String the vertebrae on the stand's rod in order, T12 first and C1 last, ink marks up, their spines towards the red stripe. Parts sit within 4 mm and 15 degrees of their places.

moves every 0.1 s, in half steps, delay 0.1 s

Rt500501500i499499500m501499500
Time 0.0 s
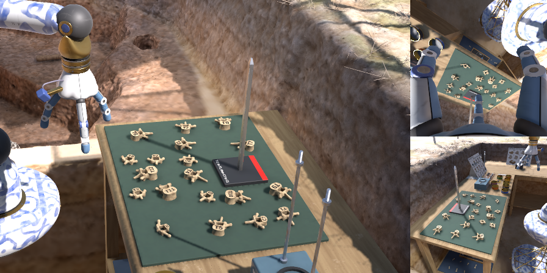C531 R442684569501600500467501595142t500418647i570541647m430541647e366635597

Ri496498501m504498501
Rt500519506i484491505m516491505
Rt500523507i484491505m516491505
Rt500523506i484491504m516491504
Rt500524503i485491502m515491502
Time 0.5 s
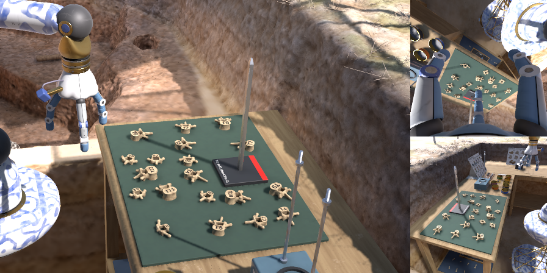C531 R442684569501600500467501595114t500437653i557533651m443533651e366635597

Rt500518501i488493501m512493501
Rt500514500i490494500m510494500
Rt500509499i493496499m507496499
Rt500509498i494497499m506497499
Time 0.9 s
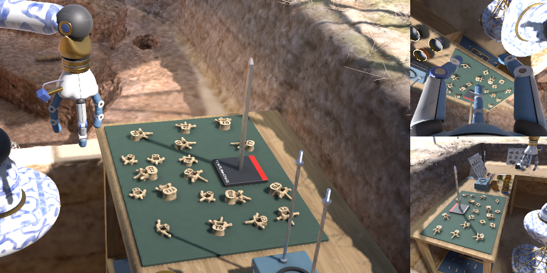C531 R442684569501600500467501595078t500458654i543525652m457525652e366635597

Rt500509497i495497498m505497498
Rt500509496i495497498m505497498
Rt500509496i495497498m505497498
Rt500509496i495497498m505497498
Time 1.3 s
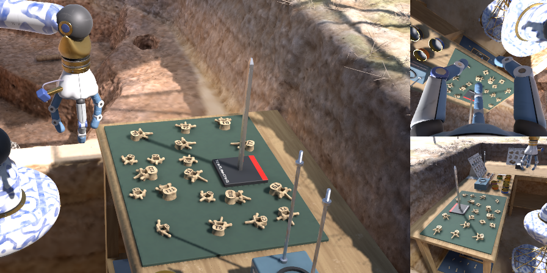C531 R442684569501600500467501595060t500470650i536521650m464521650e366635597

R500496500t500506497i495497498m505497498
R500484500i496497497m504497497e500484500
R500470500i497498498m503498498e500468500
R500458500e500458500
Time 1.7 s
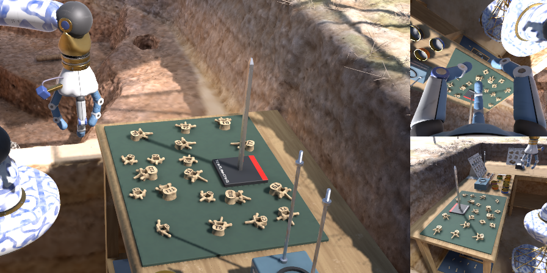C531 R442681569501600500467501595045t500477647i530517647m470517647e366632597

R500448500e503458499
R500450500e503458499
R500458500e500458500
R500458500e500458500
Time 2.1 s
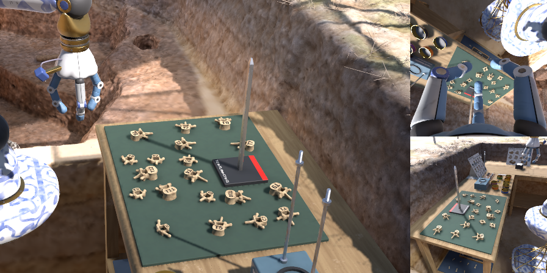C531 R442670569501600500467501595045t500477647i530517647m470517647e366622597

R500458500e500458500
R500460500e500458500
R500458500e500458500
R500458500e500458500
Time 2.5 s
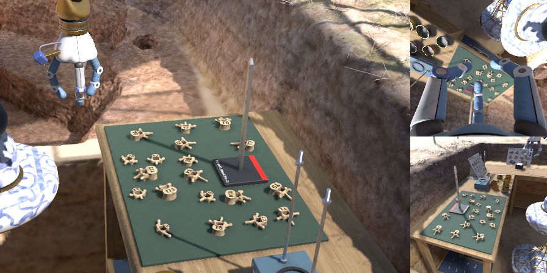C531 R442662569501600500467501595045t500477647i530517647m470517647e366615597

R500462500e500458500
R500470500e498458499
R500482500e498472499
hold
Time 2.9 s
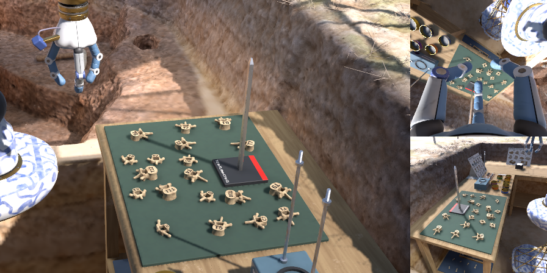C531 R442654569501600500467501595045t500477647i530517647m470517647e366606597

hold
hold
hold
R507510514
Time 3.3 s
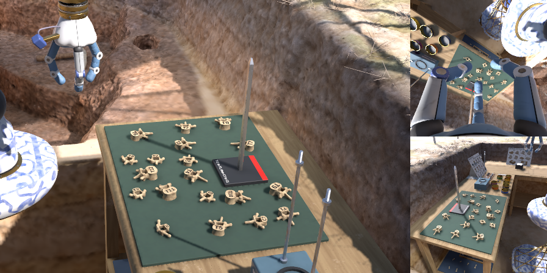C531 R442654569501600500467501595045t500477647i530517647m470517647e366605597

R516526530
R526542551
R533556568
R539568582
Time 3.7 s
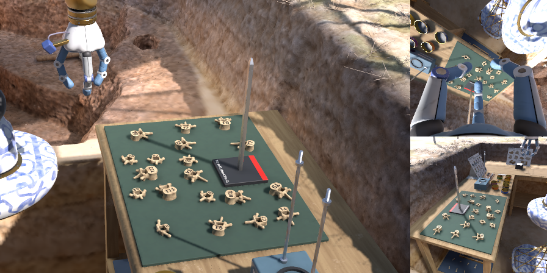C531 R446661577501600500467501595045t500477647i530517647m470517647e366605597

R543574587
R542578588
R543582587501498498500
R541584583503486499500
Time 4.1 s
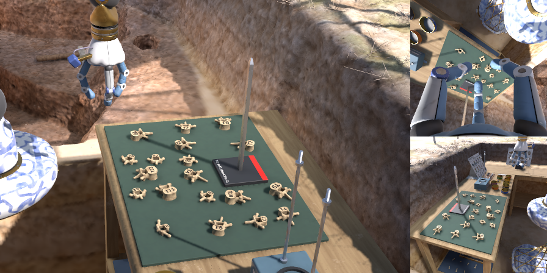C531 R456680599500600500467501594045t500477647i530517647m470517647e375604598

R539588582506470502500
R540590580511448505500
R540592577514428507500
R539594575515418510500
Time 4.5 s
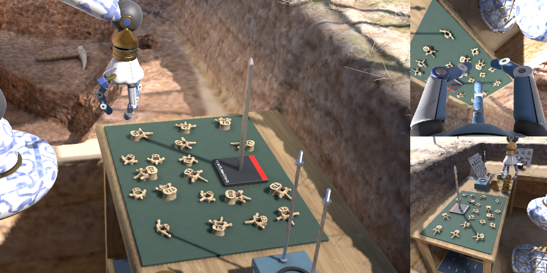C531 R463698614496600504442494581045t500477647i530517647m470517647e388605600

R538596572514416512500
R538598572512414515500
R538600572509414516500
R538600572506414516500
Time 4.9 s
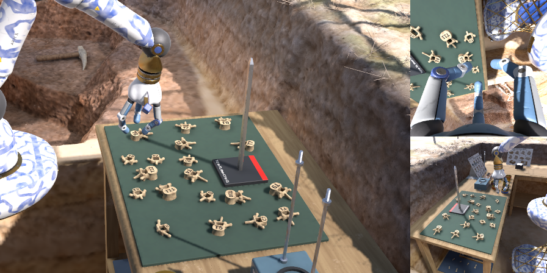C531 R471719630481598505407480530045t500477647i530517647m470517647e413612606

R538600569503416517500
R534596564500428514500
R529590558498442511500e581592533
R521578543499462504500e564580512
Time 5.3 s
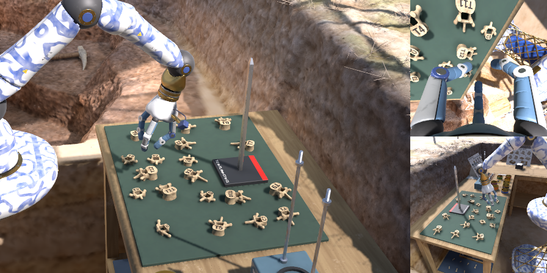C531 R478743646469594490410467471045t500477647i530517647m470517647e441636617

R517564526502480501500e543560505
R508546510e524536504
R503530502
R501516498
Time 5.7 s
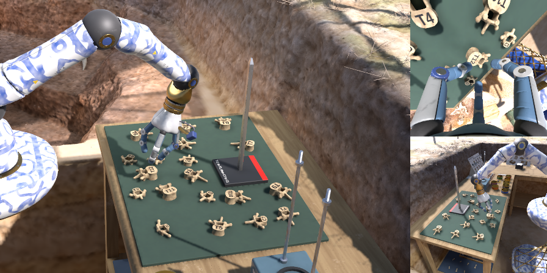C531 R480753650468594487413466463045t500477647i530517647m470517647e447644618

hold
R500500500
hold
hold
R500516500
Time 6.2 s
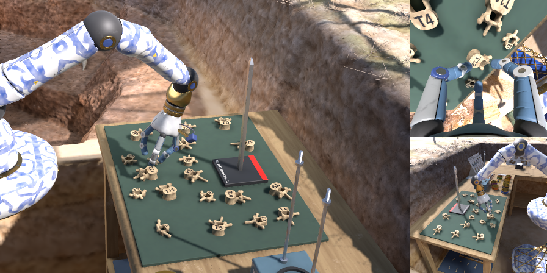C531 R480754650469594488413467464045t500477647i530517647m470517647e448645618

R503532499
R503538499
R500538500502500501500
R500530500
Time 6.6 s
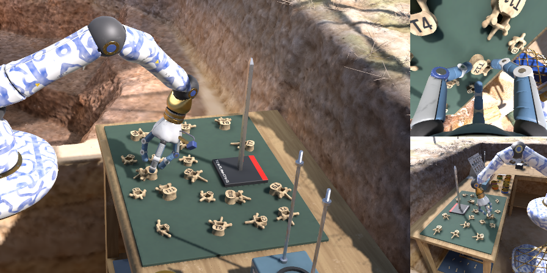C531 R480762650468594488413466464045t500477647i530517647m470517647e451650619

R500522500
R500510500
hold
hold
